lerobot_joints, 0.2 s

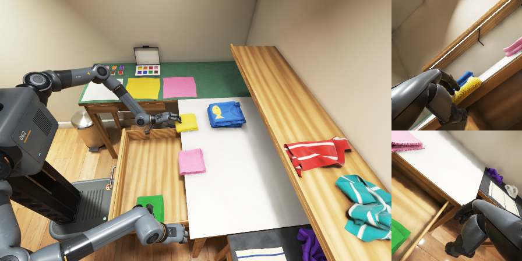R joints 40 72 -54 90 65 -51 33, 627 -396 804, -17 1 -99, 99 -2 -17, 55, tips 17 11 123, 27 82 125, 6 83 124, -16 82 121. L joints 60 56 -106 76 -50 -57 155, 705 236 805, 79 -2 -62, -62 1 -79, 44, tips 17 -17 123, 26 -78 124, 6 -78 125, -13 -40 67. Torso joints 602. Base. Camera 656 -577 1721, 14 62 -77, 99 -15 5
{"right_j1.pos": 40.1, "right_j2.pos": 71.6, "right_j3.pos": -53.5, "right_j4.pos": 89.7, "right_j5.pos": 64.5, "right_j6.pos": -51.3, "right_j7.pos": 32.8, "right_grip.pos": 58, "right_thumb_x.pos": 17.0, "right_thumb_y.pos": 10.8, "right_thumb_z.pos": 123.5, "right_index_x.pos": 26.8, "right_index_y.pos": 82.5, "right_index_z.pos": 124.9, "right_middle_x.pos": 5.6, "right_middle_y.pos": 82.7, "right_middle_z.pos": 124.5, "right_ring_x.pos": -15.8, "right_ring_y.pos": 82.4, "right_ring_z.pos": 120.8, "left_j1.pos": 59.6, "left_j2.pos": 56.3, "left_j3.pos": -106.4, "left_j4.pos": 76.2, "left_j5.pos": -49.6, "left_j6.pos": -56.6, "left_j7.pos": 155.1, "left_grip.pos": 46, "left_thumb_x.pos": 17.1, "left_thumb_y.pos": -16.9, "left_thumb_z.pos": 123.4, "left_index_x.pos": 26.4, "left_index_y.pos": -77.8, "left_index_z.pos": 124.4, "left_middle_x.pos": 5.6, "left_middle_y.pos": -77.8, "left_middle_z.pos": 124.6, "left_ring_x.pos": -13.1, "left_ring_y.pos": -40.4, "left_ring_z.pos": 66.8, "t1.pos": 602.4, "forward.pos": 0.0, "left.pos": 0.0, "turn_left.pos": 0.0}

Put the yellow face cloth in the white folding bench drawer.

{"right_j1.pos": 40.1, "right_j2.pos": 71.6, "right_j3.pos": -53.5, "right_j4.pos": 89.6, "right_j5.pos": 64.5, "right_j6.pos": -51.3, "right_j7.pos": 32.8, "right_grip.pos": 57, "right_thumb_x.pos": 16.9, "right_thumb_y.pos": 11.1, "right_thumb_z.pos": 123.5, "right_index_x.pos": 26.6, "right_index_y.pos": 82.4, "right_index_z.pos": 124.9, "right_middle_x.pos": 5.6, "right_middle_y.pos": 82.5, "right_middle_z.pos": 124.7, "right_ring_x.pos": -16.0, "right_ring_y.pos": 83.1, "right_ring_z.pos": 121.4, "left_j1.pos": 59.8, "left_j2.pos": 56.5, "left_j3.pos": -106.2, "left_j4.pos": 76.3, "left_j5.pos": -49.5, "left_j6.pos": -56.4, "left_j7.pos": 154.9, "left_grip.pos": 38, "left_thumb_x.pos": 17.1, "left_thumb_y.pos": -20.9, "left_thumb_z.pos": 123.4, "left_index_x.pos": 26.4, "left_index_y.pos": -73.7, "left_index_z.pos": 124.4, "left_middle_x.pos": 5.6, "left_middle_y.pos": -72.8, "left_middle_z.pos": 124.6, "left_ring_x.pos": -13.1, "left_ring_y.pos": -40.4, "left_ring_z.pos": 66.9, "t1.pos": 602.3, "forward.pos": 0.0, "left.pos": 0.0, "turn_left.pos": 0.0}
